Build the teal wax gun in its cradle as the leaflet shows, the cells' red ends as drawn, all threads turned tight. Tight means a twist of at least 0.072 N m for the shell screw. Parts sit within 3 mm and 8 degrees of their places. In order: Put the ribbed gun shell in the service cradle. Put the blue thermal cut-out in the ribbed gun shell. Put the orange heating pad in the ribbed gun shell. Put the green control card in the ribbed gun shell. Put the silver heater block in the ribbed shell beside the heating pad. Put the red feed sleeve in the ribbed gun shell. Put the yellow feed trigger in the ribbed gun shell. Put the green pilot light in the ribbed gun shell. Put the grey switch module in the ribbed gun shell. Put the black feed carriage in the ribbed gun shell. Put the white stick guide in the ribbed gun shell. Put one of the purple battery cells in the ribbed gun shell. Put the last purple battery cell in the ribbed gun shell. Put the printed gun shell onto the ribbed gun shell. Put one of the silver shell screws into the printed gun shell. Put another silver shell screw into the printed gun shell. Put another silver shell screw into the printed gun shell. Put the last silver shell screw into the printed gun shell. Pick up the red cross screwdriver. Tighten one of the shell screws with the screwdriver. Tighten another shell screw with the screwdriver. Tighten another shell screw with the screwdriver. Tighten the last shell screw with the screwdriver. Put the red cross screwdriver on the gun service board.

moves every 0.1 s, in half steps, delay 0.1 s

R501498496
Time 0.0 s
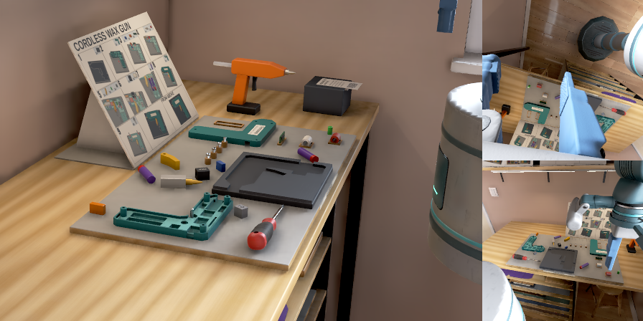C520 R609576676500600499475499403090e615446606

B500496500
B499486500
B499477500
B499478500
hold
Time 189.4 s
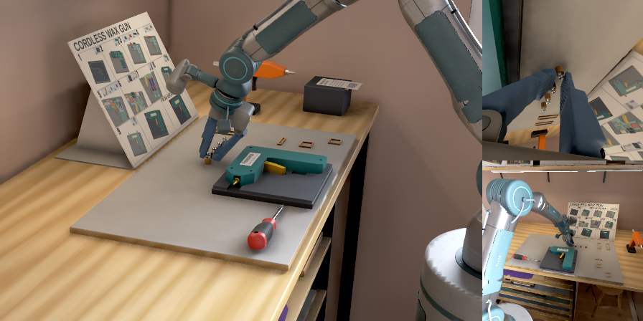C520 R485649668475591533407468518013e567534604

hold
R503496497498500499487
hold
R503496497500500500500
hold
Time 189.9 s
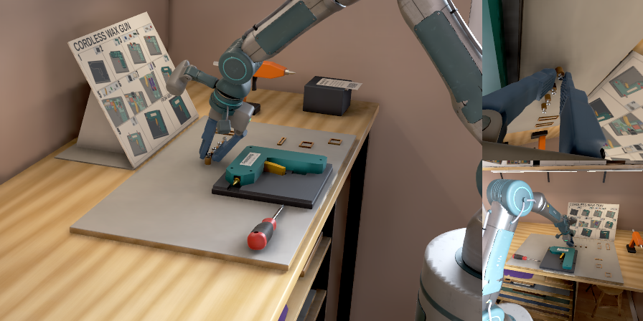C520 R485649668475591532407468518008e567534604

hold
hold
R501490498
R502482499
R501466498
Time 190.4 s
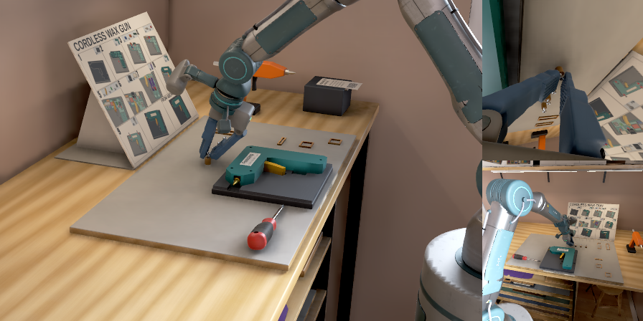C520 R486647668475591533407468518007e568533604

R504456493
R516446473500496500500
R533444449501490498500
R551452421501482498500
R563468399501478498500
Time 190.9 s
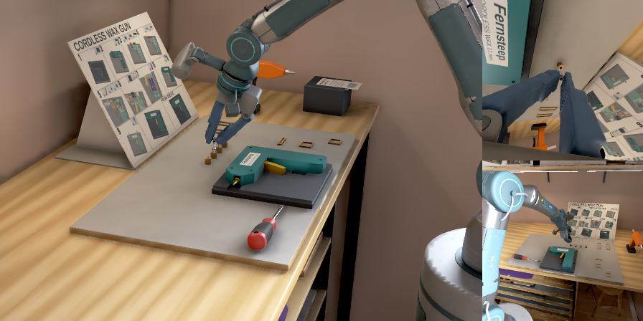C520 R491636659473591532406468512007e577525596

R567486394501478498500
R564494397501478498500
R555500414501482498500
R545502427501486498500
R529510454499490498500
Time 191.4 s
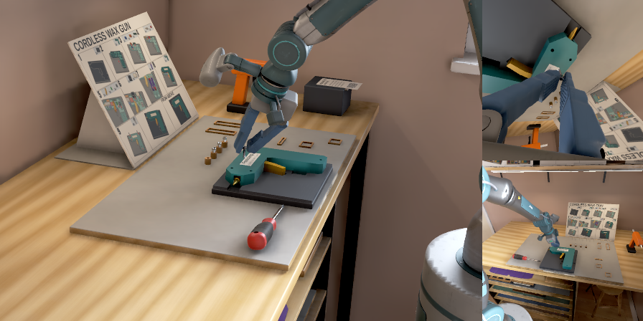C520 R506634635469591528405469495007e593516583

R515518475
R504516493
R503506497500500500500
hold
hold
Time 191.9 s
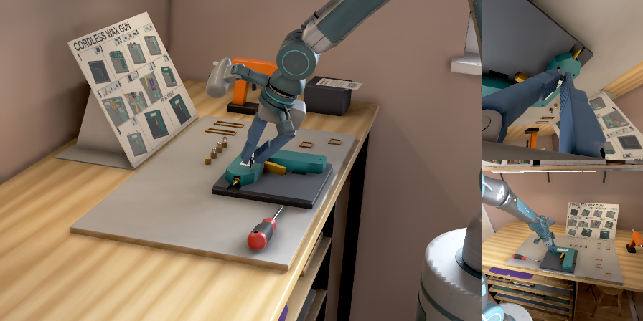C520 R508637632469591527405470493007e593516583

hold
R500498500
hold
R499498502
R499498502
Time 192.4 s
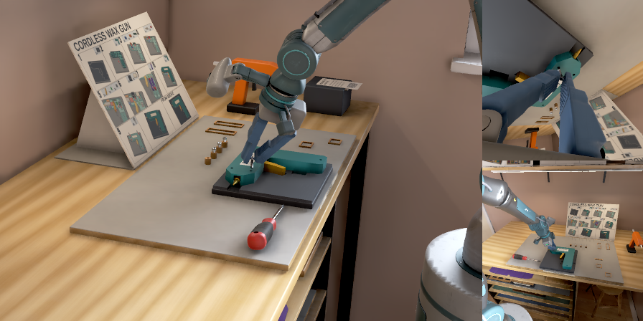C520 R507637633469591527405470493007e593516583

hold
hold
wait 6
R502500499499498502500
R501502498497498503500
R502504499497498503500
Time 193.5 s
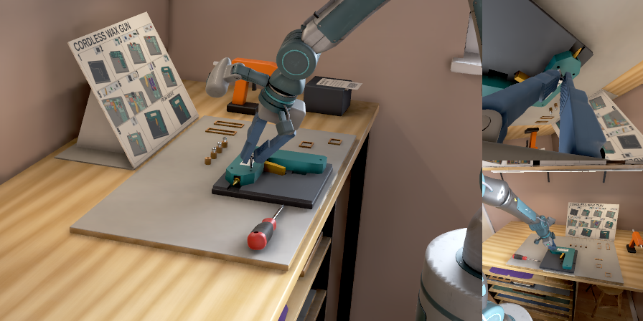C520 R507637633468591526405469492007e593516583

R502504501
R502504499
R501504498
hold
R502502499
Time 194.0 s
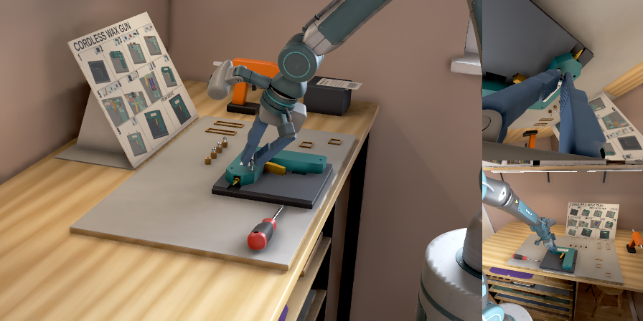C520 R507639633467591525406468492007e592516584

R502500499
hold
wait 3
R503496497
hold
hold
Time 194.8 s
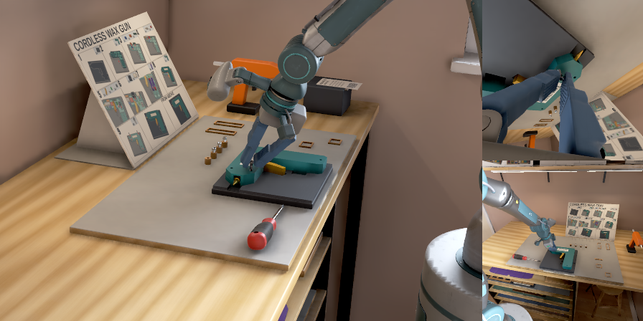C520 R507639633467591525406468492007e592516584

hold
R502500501
R502502501
R502502499
hold
R502500499
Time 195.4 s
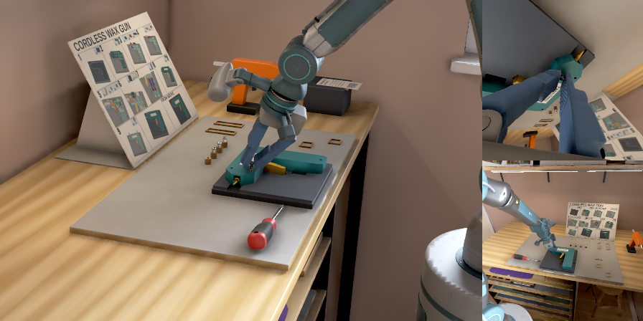C520 R507640633467591525406468492007e592517584

hold
hold
hold
R501500498
hold
R501500498
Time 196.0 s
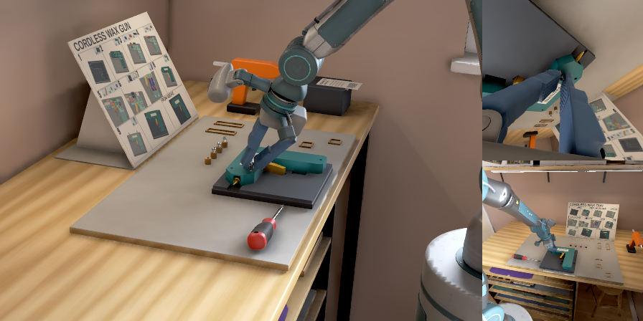C520 R507640633467591525406468492007e591517584

R502498499500500500510
R502498499500500500506
hold
hold
hold
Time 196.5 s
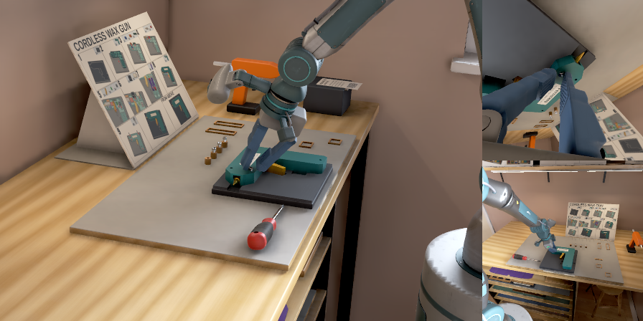C520 R507640633467591525406468492013e591517584

hold
R501492498
R501482498
R501470498
R501464504
R487472538500506500500
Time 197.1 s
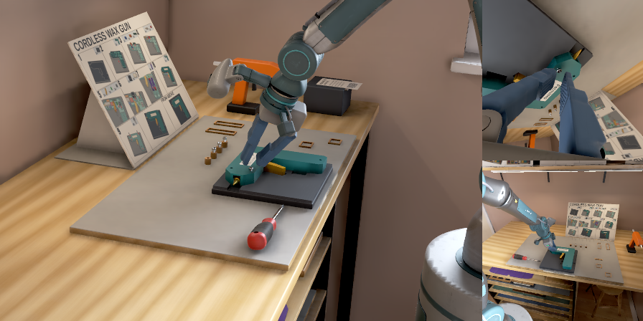C520 R507636633467591525406468492013e594516583

R471486575500514500500
R455498608500520500500
R451498623500522500500
R453500626500522500500
R454504620501522502500
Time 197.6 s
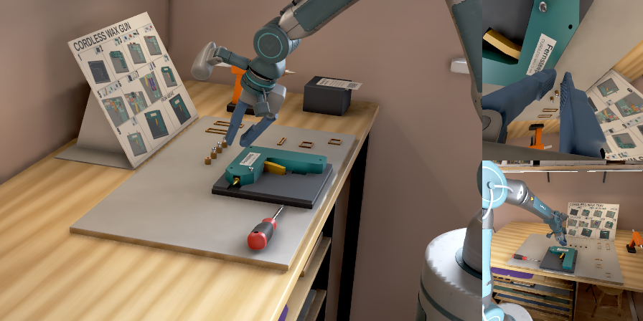C520 R497635658472592529405469507013e582523596

R460512601503520503500
R469520581504516501500
R482528551502510501500
R491528526
R496518507
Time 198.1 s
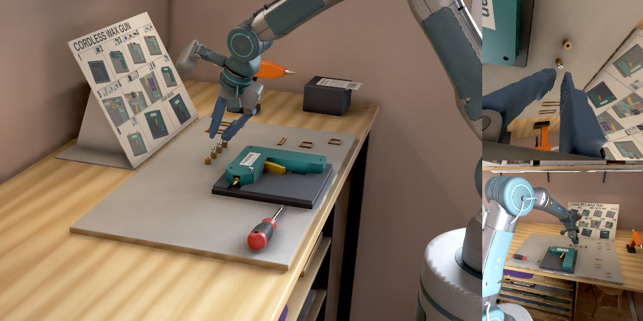C520 R490641677475591532407469518013e572532607

hold
hold
hold
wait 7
R496510499
R492522500
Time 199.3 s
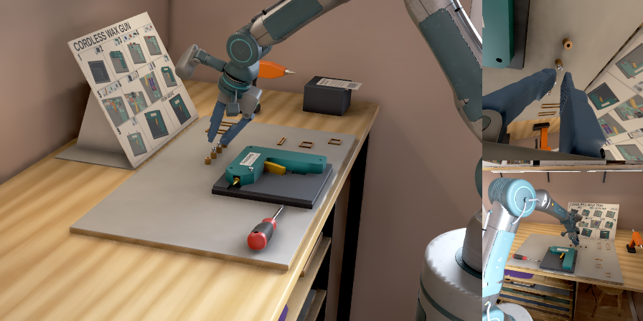C520 R489642677475591533407468518013e571533607

R494528500
R498522499
R503514497
R503510497
hold
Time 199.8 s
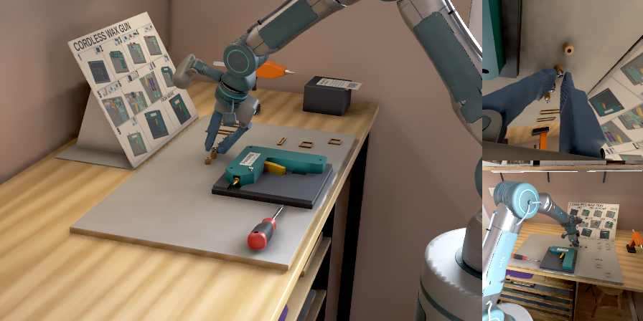C520 R488648677475591533407468518013e568536609

hold
hold
R502496499500500500487
hold
hold
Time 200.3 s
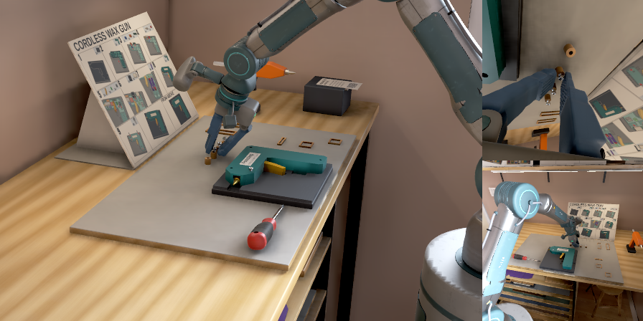C520 R488649677475591533407468518013e568536609

hold
hold
hold
hold
hold
R501490496
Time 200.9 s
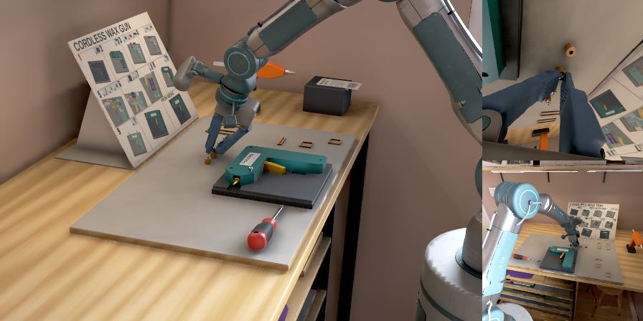C520 R488649677475591533407468518007e568536609

R501480496
R501466496
R502456492
R508446471500490500500
R515444440501480498500
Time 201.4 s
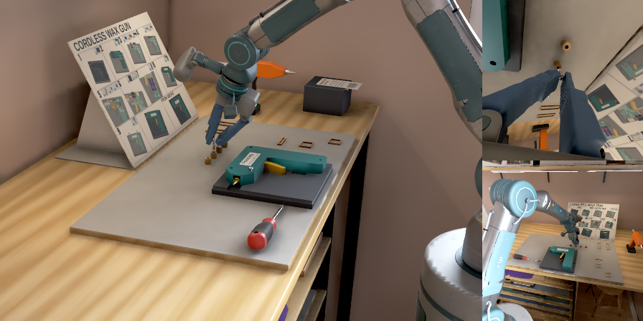C520 R489641675474591532407468516007e571532606

R520452404501466498500
R525468380501458496500
R527486373501454498500
R525496378499456498500
R523500394501462498500
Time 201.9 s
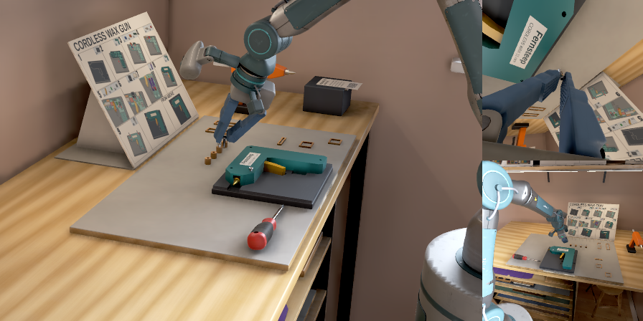C520 R495634645466591522407470480007e584521592

R518500414500470500500
R514510444500480500500
R508518471498490499500
R503516490498496499500
hold
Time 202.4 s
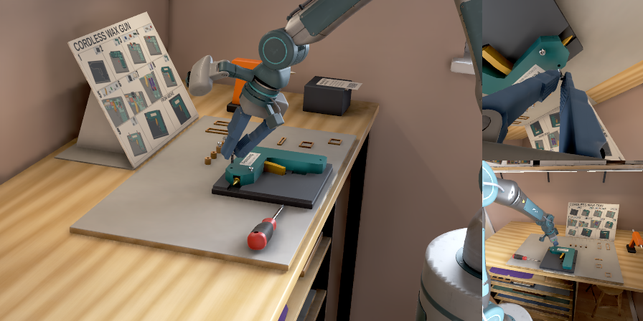C520 R497637635463591518410470468007e587519588

hold
hold
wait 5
R502500499502500501500
R501502498
R501504498501500502500
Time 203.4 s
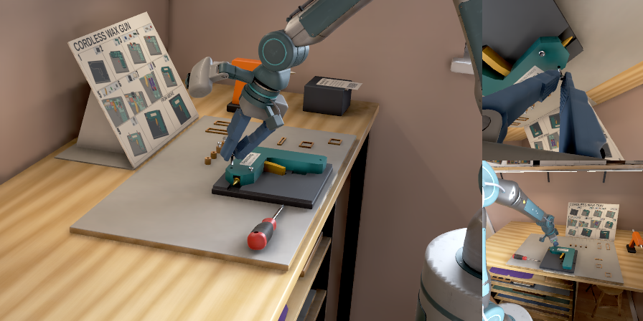C520 R497637636463591518410470468007e587519588

R502504499
R502504499
R502504499
hold
R502500499
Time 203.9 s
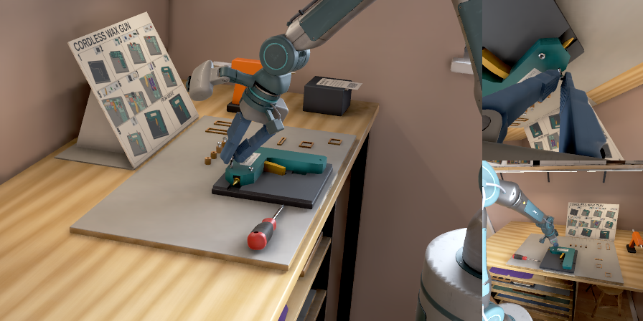C520 R497639635462591519410469468007e586519588

hold
hold
R501500498
R501502498
R502502499
R502500499
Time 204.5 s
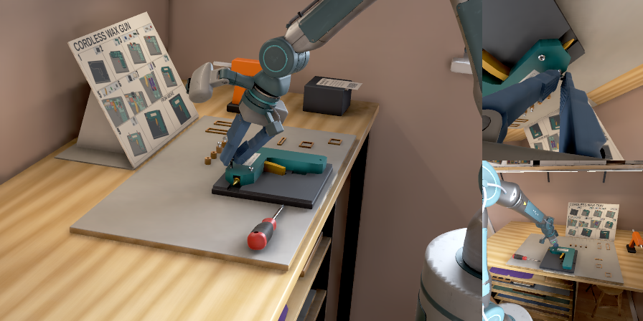C520 R497640635462591519410469468007e586519588

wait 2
R501500498
R501502498
hold
R502498499500500500510
R502496499500500500505
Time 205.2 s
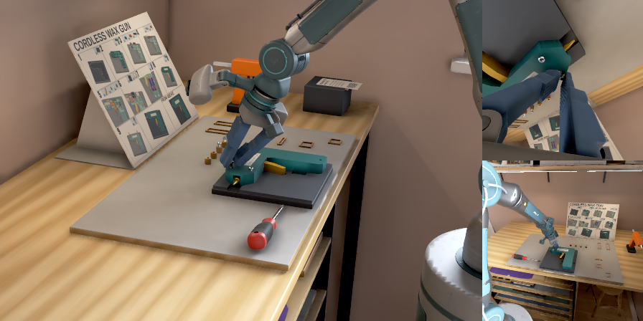C520 R497641635462591519410469468007e585520589

hold
hold
hold
hold
R501492498
R501484498
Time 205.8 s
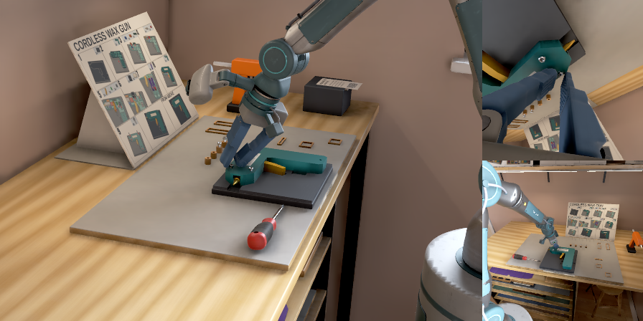C520 R497640635462591519410469468012e585520589

R502470499
R503464505500502500500
R499472533500510500500
R496488567498520499500
R491498599496530499500
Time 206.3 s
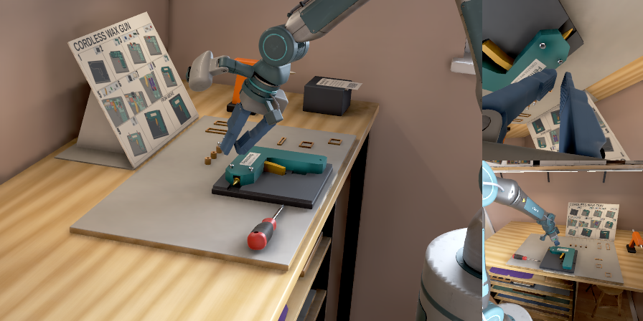C520 R496634642464591521408469474012e587519590

R491498616498534499500
R491496622500536500500
R492496620499536502500
R492502612499534502500
R493508602501532502500
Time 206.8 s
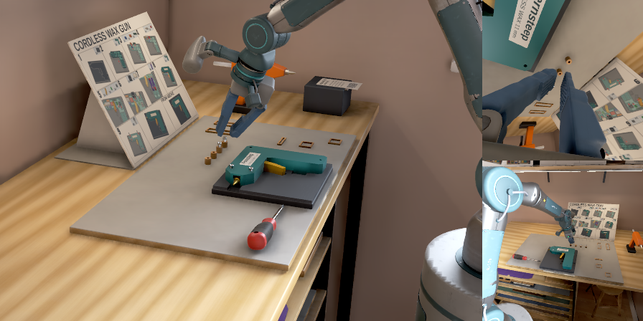C520 R493635671471592528405469504012e578527603

R495516584504526501500
R496522565503520503500
R498526539501512502500
R499526518502506501500
R499514504
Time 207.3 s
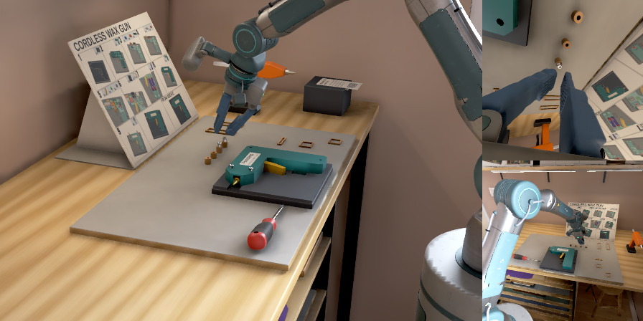C520 R492641686475591532407468518012e572534611

R500504500
hold
hold
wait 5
R497510497
R492522498
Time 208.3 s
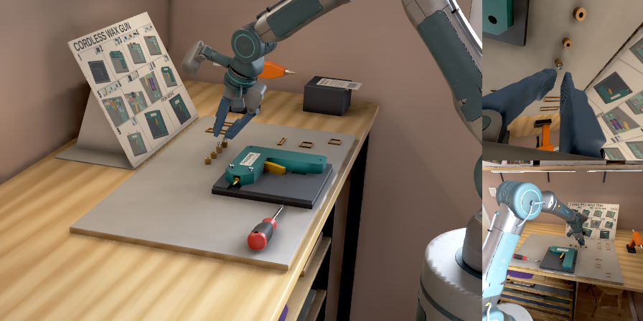C520 R492643687475591533407468518012e571535612

R494528498
R498522499
R502514499499500502500
R503510497
hold
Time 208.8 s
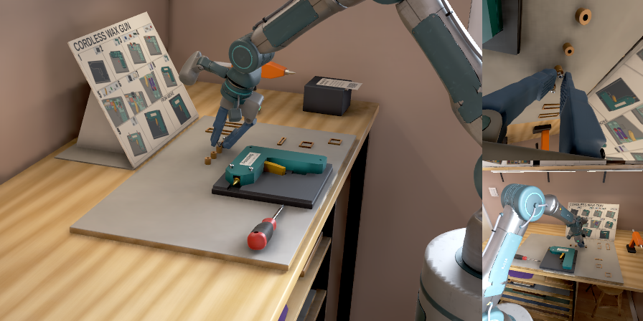C520 R491649687475591533407468518012e569538614

hold
hold
R502496499500500500488
hold
hold
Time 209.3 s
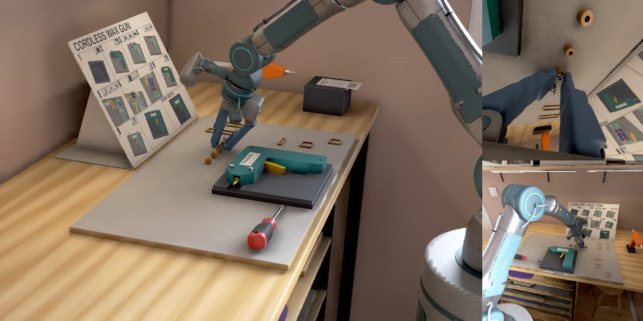C520 R491649687475591533407468518009e569538614

hold
hold
hold
R501490498
R501480496
R501466496
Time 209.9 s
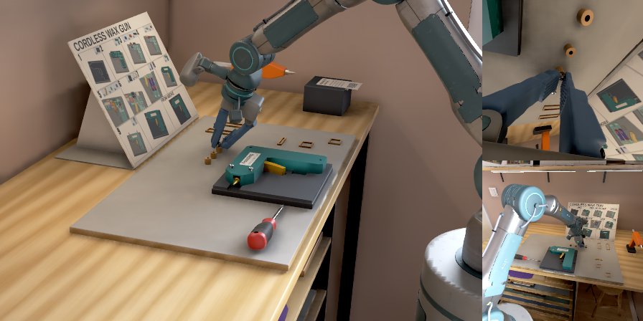C520 R491648687475591533407468518007e569537613

R504456493500498500500
R518446480501486498500
R534442462501470496500
R552452440501454498500
R564470426501444498500
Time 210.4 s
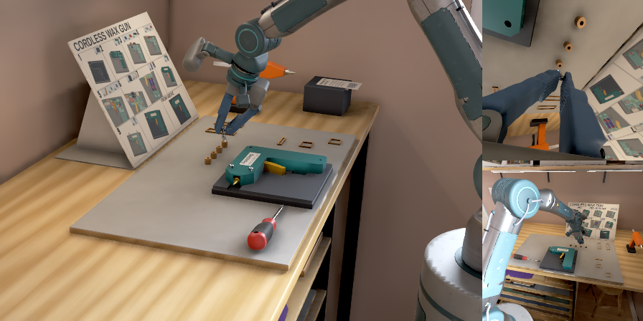C520 R495637682472591530405469505007e578529607

R561486430501446498500
R550496441501454498500
R531510465501470498500
R516520481500486500500
R504514493500496500500
